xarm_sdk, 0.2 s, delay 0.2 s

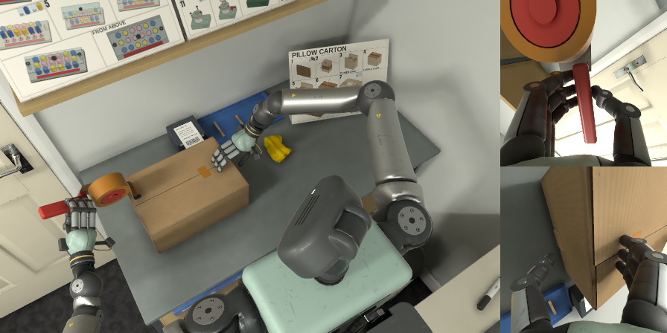R 605 -57 128, -1 56 -83, -4 83 56, 96, tips 0 -52 146, 23 60 146, 0 61 146, -23 60 146. L 584 439 289, 98 -16 11, 19 67 -72, 17, tips 0 19 144, 23 -21 147, 0 -16 145, -23 -11 144. Camera -100 259 1258, 49 -27 -83, -48 -88 1
right.set_servo_cartesian([605.3, -56.8, 127.6, 145.7, 0.7, -178.0])
right.set_gripper_position(644)
right.move_thumb(0.0, -52.0, 145.8)
right.move_index(23.0, 60.4, 145.8)
right.move_middle(0.0, 61.3, 146.1)
right.move_ring(-23.0, 59.9, 145.8)
left.set_servo_cartesian([584.4, 438.7, 289.2, -81.6, 43.5, -93.5])
left.set_gripper_position(116)
left.move_thumb(0.0, 18.9, 144.2)
left.move_index(23.0, -20.7, 147.5)
left.move_middle(0.0, -16.0, 145.5)
left.move_ring(-23.0, -11.4, 144.3)

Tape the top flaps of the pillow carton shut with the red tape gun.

right.set_servo_cartesian([604.4, -56.2, 119.4, 147.4, 0.3, -178.1])
right.set_gripper_position(620)
right.move_thumb(0.0, -52.1, 146.2)
right.move_index(23.0, 55.1, 147.1)
right.move_middle(0.0, 57.6, 147.5)
right.move_ring(-23.0, 53.6, 146.8)
left.set_servo_cartesian([582.3, 486.5, 251.9, -79.2, 16.2, -91.4])
left.set_gripper_position(12)
left.move_thumb(0.0, -3.4, 134.0)
left.move_index(23.0, 0.1, 139.5)
left.move_middle(0.0, -6.2, 142.1)
left.move_ring(-23.0, -7.4, 142.7)
